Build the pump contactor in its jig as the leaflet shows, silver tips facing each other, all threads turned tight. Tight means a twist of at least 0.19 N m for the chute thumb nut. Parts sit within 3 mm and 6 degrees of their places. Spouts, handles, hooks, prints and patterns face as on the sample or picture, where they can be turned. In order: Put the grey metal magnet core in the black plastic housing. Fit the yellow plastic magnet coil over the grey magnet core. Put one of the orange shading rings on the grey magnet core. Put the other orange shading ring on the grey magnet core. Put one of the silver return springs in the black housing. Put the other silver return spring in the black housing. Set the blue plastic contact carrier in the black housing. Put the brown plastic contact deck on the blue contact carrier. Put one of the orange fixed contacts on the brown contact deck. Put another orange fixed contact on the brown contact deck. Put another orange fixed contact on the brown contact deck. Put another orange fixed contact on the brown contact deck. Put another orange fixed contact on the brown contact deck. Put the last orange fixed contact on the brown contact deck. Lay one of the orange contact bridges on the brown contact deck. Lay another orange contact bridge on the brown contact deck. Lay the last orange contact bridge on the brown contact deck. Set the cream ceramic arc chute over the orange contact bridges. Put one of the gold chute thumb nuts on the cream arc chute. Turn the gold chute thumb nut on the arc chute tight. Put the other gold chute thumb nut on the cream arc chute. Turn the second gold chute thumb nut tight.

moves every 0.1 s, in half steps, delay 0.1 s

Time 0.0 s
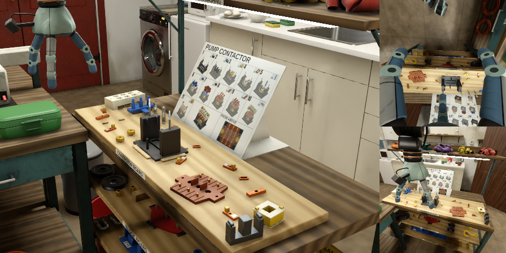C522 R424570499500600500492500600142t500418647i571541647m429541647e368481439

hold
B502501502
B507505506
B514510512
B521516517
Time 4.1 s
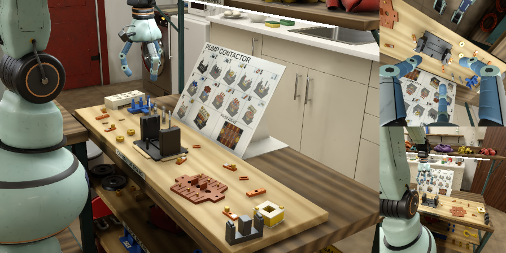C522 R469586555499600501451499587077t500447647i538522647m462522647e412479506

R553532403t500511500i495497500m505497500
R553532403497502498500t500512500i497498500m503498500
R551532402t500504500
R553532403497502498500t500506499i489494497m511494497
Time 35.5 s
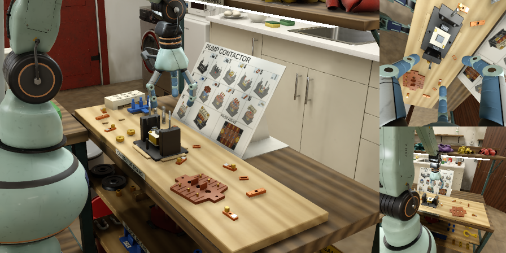C522 R489602548504600503589496545089t500442647i543525647m457525647e429482517

R553532448497532501500t500509500i489494491m510494491
R554532447497532501500t500509500i489494488m511494487
R553530448497530501500t500511496i490495491m510494490
R553530448498530499500t500512491i496498495m505497494
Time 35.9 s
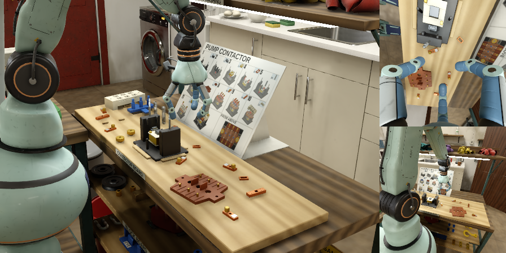C522 R501609536502600501597498522060t500453647i529517636m471517636e439485518

R554530449498530499500t500512488i498499498m503498498
R554530447497532501500t500511489i498498499m503499499
R554530447497532501500t500509495i499499499m501500500
R553532448498530499500t500501503i496497498m504498498
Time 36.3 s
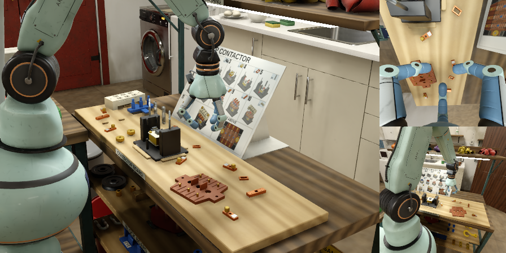C522 R512615525501600499600499499043t500469634i525514633m475514633e450490517

R553532448498530499500t500495504i499499500m501499500
R554530449498532499500t500499498
R554530449498532499500t500503496
R551534450498530499500t500505496
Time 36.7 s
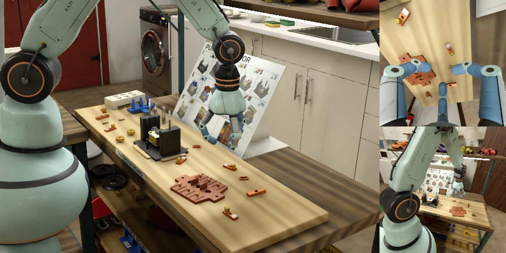C522 R524622514501600498597499475041t500468635i523513632m477513632e462497514

R546538454498526499500
R539540461498522499500t500502499
R525536476498514499500
R512526489498506499500t500501500
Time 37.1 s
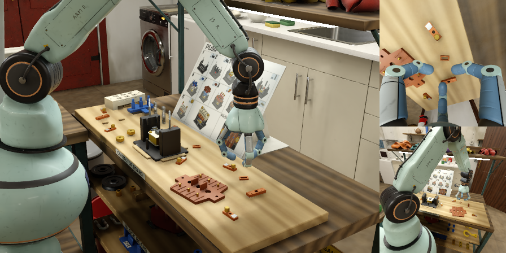C522 R534630505500600497591499458038t500472632i524513632m477514632e472505510

R502514497
hold
R500500500
hold
hold
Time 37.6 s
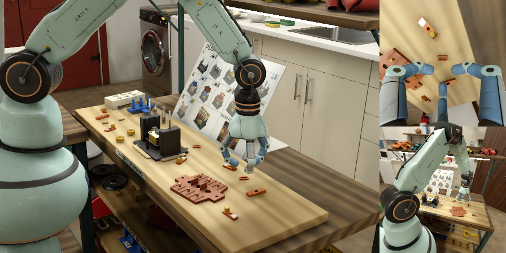C522 R535633504501600496590498457038t500473632i524513632m477513632e475508509

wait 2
R499508502
R499518502
R499532502
R499540502
R500534500
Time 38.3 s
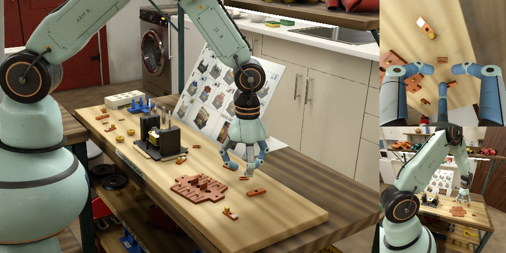C522 R534637504501600496590498457038t500473632i524513632m477513632e477509509

R500524500
R500516500
R500512500
R500508500
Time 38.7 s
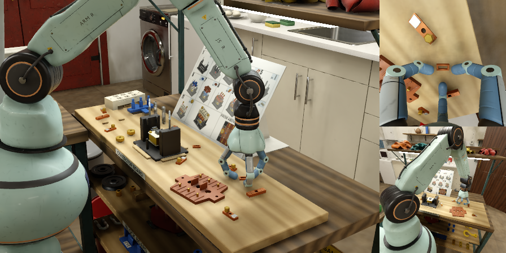C522 R534643504501600496590498457038t500473632i524513632m477513632e480513509

hold
hold
R500500500t500500501i500501501
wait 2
R500500500t500505500i496498500m504498500
hold
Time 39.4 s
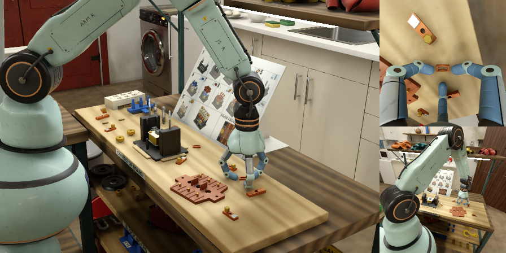C522 R534643504501600496590498457038t500473633i523513633m477513632e480513509

Ri496497500m504498500
Rt500503500i496497500m504497500
Ri496498500m504497500
Rt500499500i498499500m504497500
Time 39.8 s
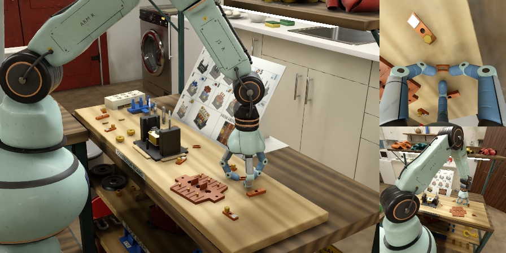C522 R535643504501600496590498457027t500478633i519511633m482511633e480513509

Rt500498500i500500499m504498500
Rm504498500
Ri501500500m504498500
Rm504498500
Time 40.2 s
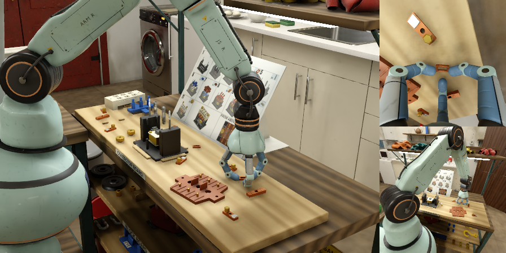C522 R535643504501600496590498457024t500477633i518511632m486508633e480513509

Rm504498500
Rm504498500
Rm504497500
Rm504497500
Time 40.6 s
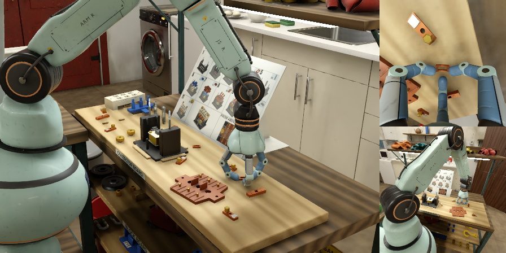C522 R535643504501600496590498457021t500477633i519511633m491505633e480513509

Rm505497500
Rt500502499i498499499m501500499
Rt500505499i495497498m503499497
Rt500506498i494497497m503498496
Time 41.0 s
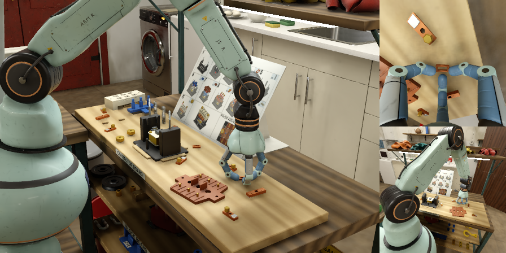C522 R535643504501600496590498457017t500478632i518510633m495503632e480513509

hold
Ri496495497m502499499
hold
Ri497494497
hold
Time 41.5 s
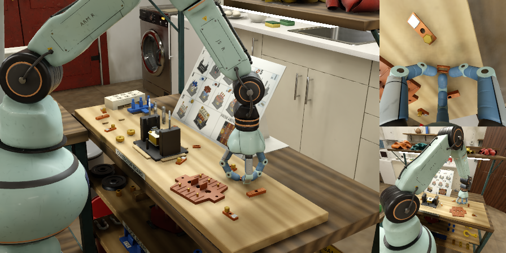C522 R534643504501600496590498457013t500479633i516512632m498501629e480513509

hold
R500496500
R500490500
R500478500
R500462500
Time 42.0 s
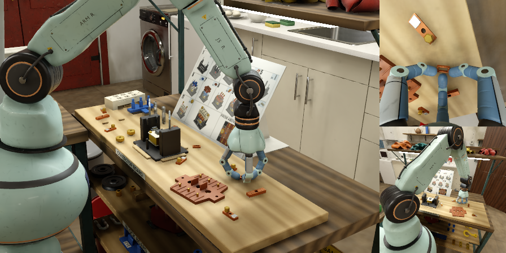C522 R534642504501600496590498457013t500479633i516512632m498501629e479513509

R499438502
R493418507500498500500
R479412522500494500500
R463416538499490502500i497493498
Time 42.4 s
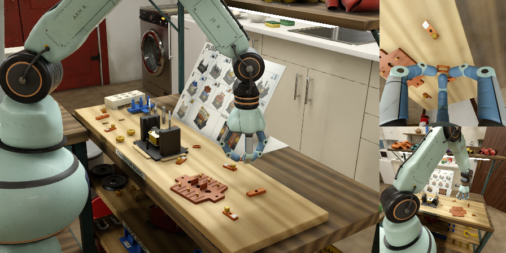C522 R533627506501600496591497458013t500479633i516512632m498501629e472505510

R447434556499484502500
R434454569500480500500
R425466575502478501500
R425472575501478503500
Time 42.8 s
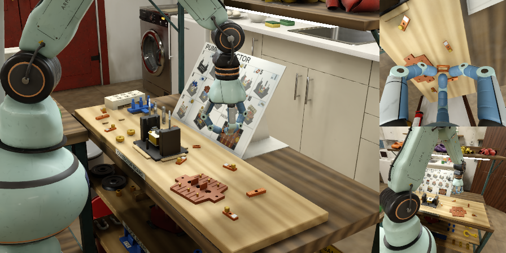C522 R521614518502600496595497470014t500479633i517512634m498501629e458494514

R426474578499478502500
R426474578499478502500
R424472577502478501500
R425474575502478501500
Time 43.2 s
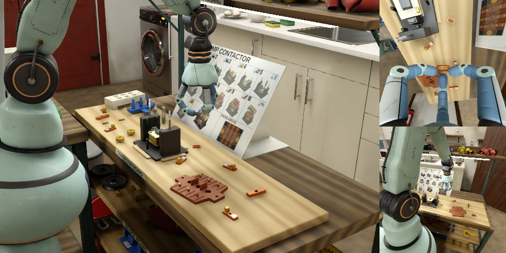C522 R504608535502600495599497486014t500479633i517511634m498501629e444487519

R424474577501478503500
R426478578499478502500
R428498575499478502500
R434522569502480501500
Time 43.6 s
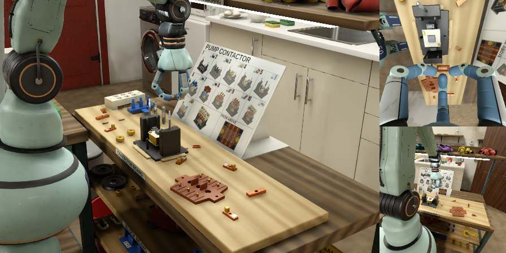C522 R488603551503600495600497503014t500479633i518511634m498501629e432483519

R455548547502486501500
R478562524
R493554510
R499534502502500501500
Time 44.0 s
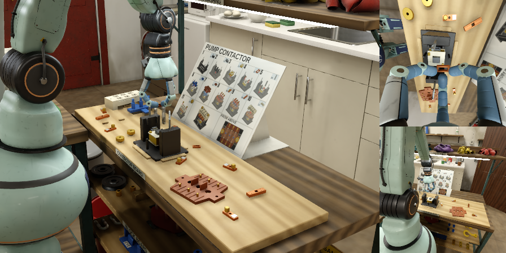C522 R479613560503600495599497511014t500479633i518511634m498501629e434484524

R498516499
hold
hold
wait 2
Ri496493496
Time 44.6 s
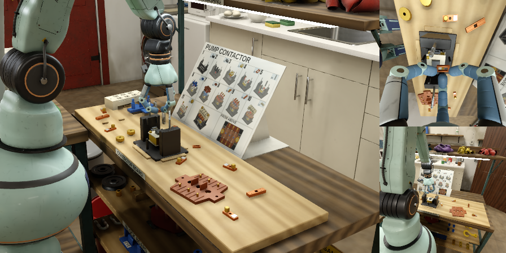C522 R479616560503600496599498511014t500479633i518511634m498501629e437486527

hold
hold
R500508500
R500516500
R500528500
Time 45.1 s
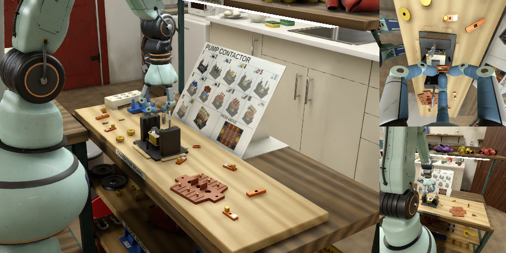C522 R479617560503600496599497511014t500479633i518511633m498501629e437486527

R500534500
R501530498
R501520498
R500510500
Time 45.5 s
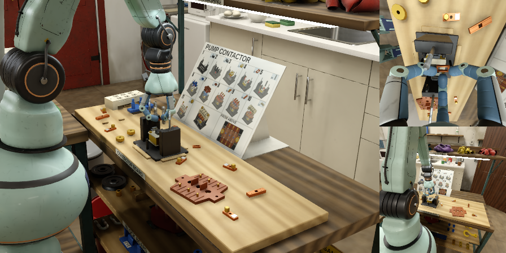C522 R479623560503600496599498511014t500479633i518511633m498501629e441489530

hold
hold
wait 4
R494500498
R487502499501502498500
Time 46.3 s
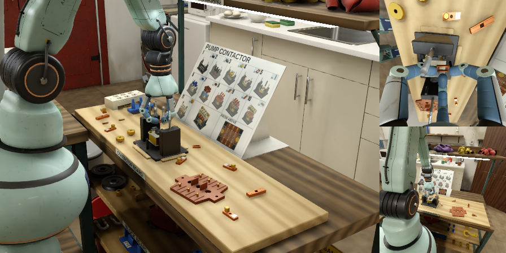C522 R479624560503600496599498511014t500479633i518511633m498501629e442489531

R481504500503504499500
R479504499504506500500
R482506498
R487510499502502501500
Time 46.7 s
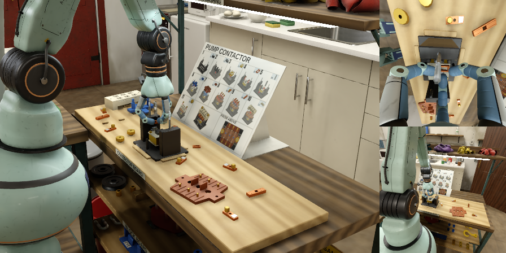C522 R476625559503600498600497509014t500479633i518511633m498501629e440488530

R493512500
R497514501
hold
hold
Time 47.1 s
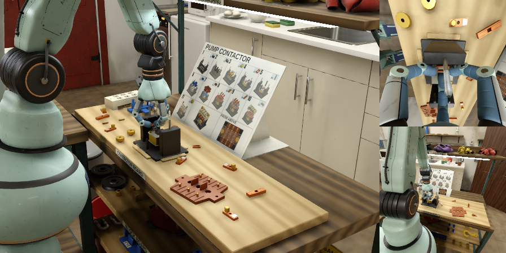C522 R474628559503600498600497508014t500479633i518511633m498501629e441489532

hold
R500502500501502498500
R500504500
R500506500
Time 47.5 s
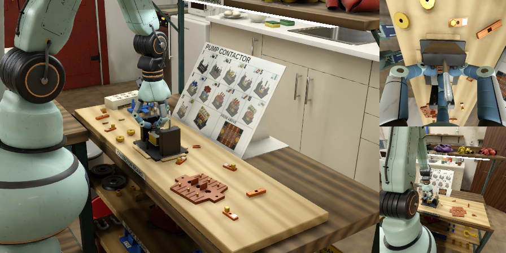C522 R474628559503600499600497507014t500479633i518511633m498501629e442489532

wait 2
R501502498
hold
R500500500
hold
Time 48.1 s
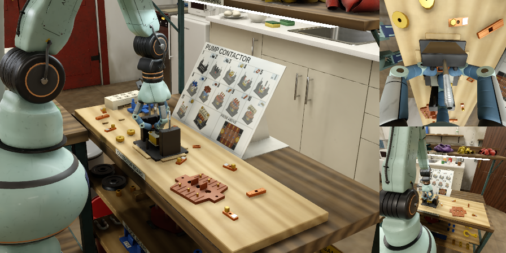C522 R474629559503600499600497507014t500479633i518511633m498501629e442490532

hold
Rt500502499i497497498
Rt500501500i499500500
Rt500498500i502501500m498501500
Rt500495500i504502500m496502500
Rt500492500i508504500m487507502
Rt500497500i504502500m484509503
Rt500501499i500499499m486508502
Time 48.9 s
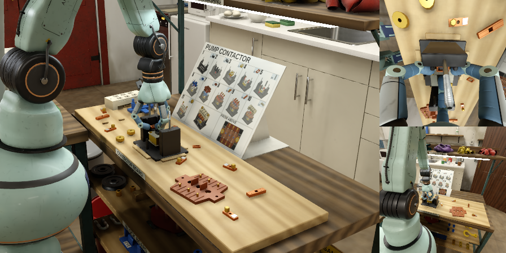C522 R474629559503600499600497507027t500473633i523514633m491505630e442490532

Ri498498499m491505501
Rt500502500m496503501
hold
hold
hold
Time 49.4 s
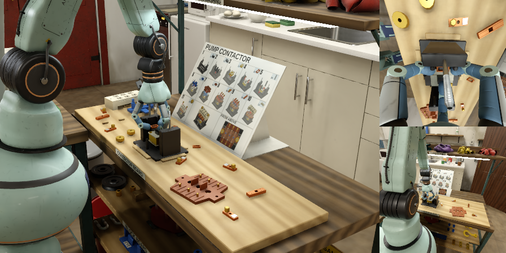C522 R474629559503600499600497507033t500475633i522512633m479512632e442490532

R500488500
R500476500502502501500
R497472501511502509500
R498474503520504517500
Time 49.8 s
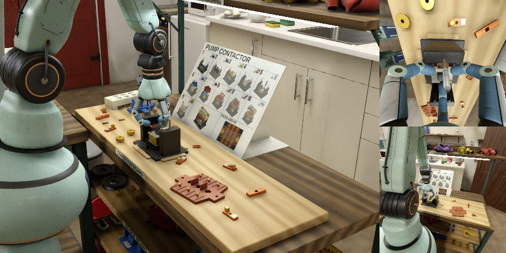C522 R474626559502600500600498506033t500475633i522512633m479512632e440488531

R501484503521504519500
R501494503517502514500
R499498502
R499500502503500502500
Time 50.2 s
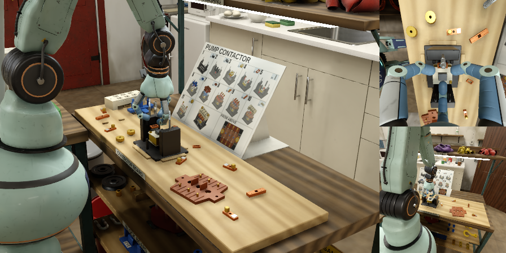C522 R473623560491599514600508504033t500475633i522512633m479512632e441487526

hold
R500500500
Rt500508502i493496502
Rt500509505
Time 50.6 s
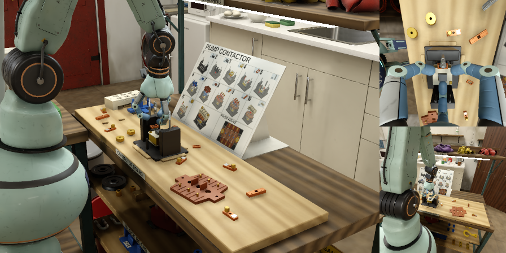C522 R473622561491598515600509504033t500476633i521512633m479512632e441487526

Rt500510505i493496502
Rt500512502i493496502
Rt500513499i493496501
Rt500509499i493496501
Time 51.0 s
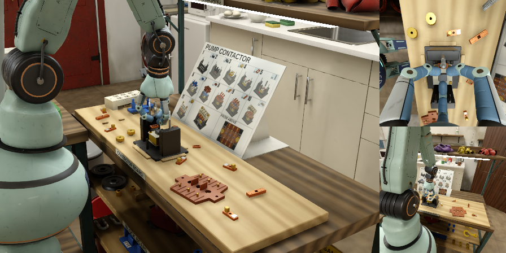C522 R473622561491598515600509504017t500490638i513507636m479512632e441487526

Rt500504500i493496501
Rt500501501i493496501
Rt500501501i494496501
Rt500501501i496498502
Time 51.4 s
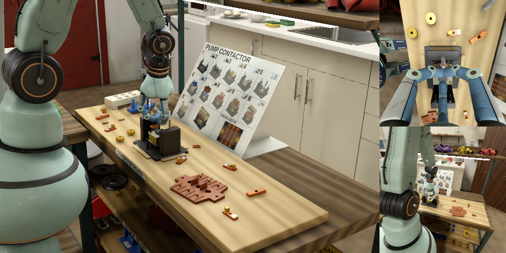C522 R473622561491598515600509504009t500495638i508505639m479512632e441487526

Ri498499502
Ri500500503
Ri501500503
Rt500501499i502501503
Rt500501500i502501503
hold
Rt500499501
Rt500498503
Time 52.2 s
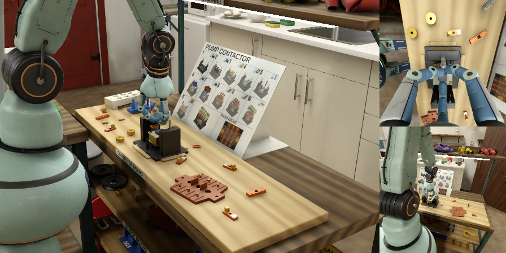C522 R473622561491598515600509504011t500495640i510506647m479512632e441487526

Rt500497504
Rt500496504
Rt500495504
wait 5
R501508498
R501514498498500499500
R500514500
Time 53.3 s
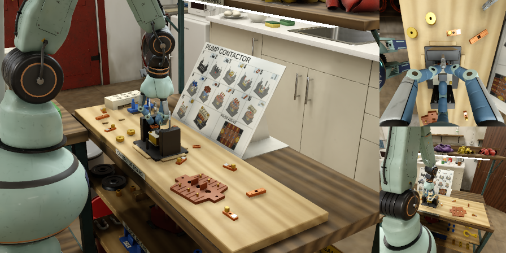C522 R473623560491598515600509504016t500488647i510506647m479512632e441488526

R500512500
R498514499
R498516499
R500520500499500502500i502500502
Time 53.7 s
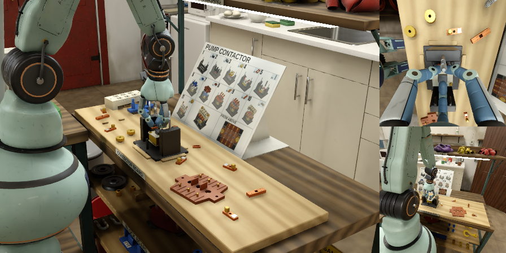C522 R473625560491599514600508504015t500489646i509506646m479512632e443488527

R499522502t500497502i505501503
R497520501t500493504i507502504
R497524501t500490505i509503505
R497530501
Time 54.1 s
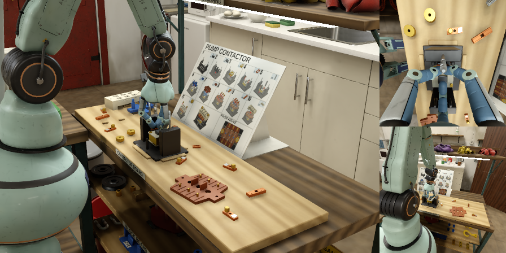C522 R473626560491599514600509504011t500492645i507504645m479512632e444489528

R497532501
R496534502i504502502
Ri507504504
Ri509505505
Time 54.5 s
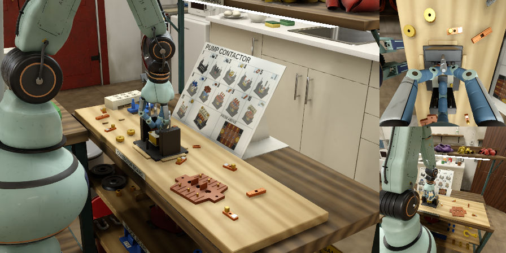C522 R473626560490598515599509504011t500492644i507505644m479512632e444489528

R499532502t500492505i508504505
Ri509503505
R500532500
Ri509502505
hold
R498532503t500493504i510502505
R497532505
R496532507i510501505
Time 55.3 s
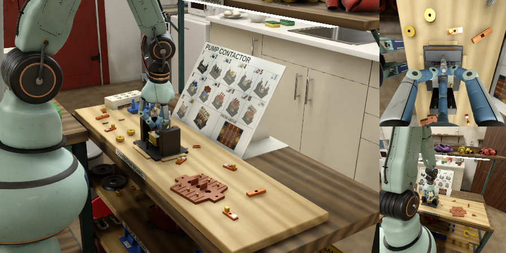C522 R473626560490598515599509504012t500492644i508505644m479512632e444489528

hold
hold
R498522503i510500505
R498510503
R498490503
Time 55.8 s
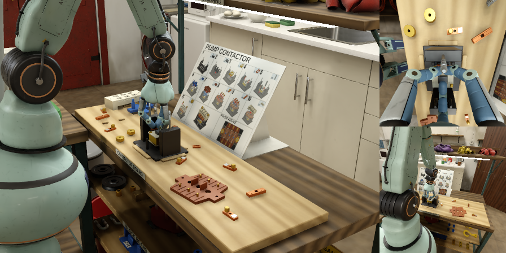C522 R473626560490598515599509504012t500491644i508505644m479512632e444489528

R497472501i511501505
R497466501i511502504
R499470502i503503502
R500484500i496503499
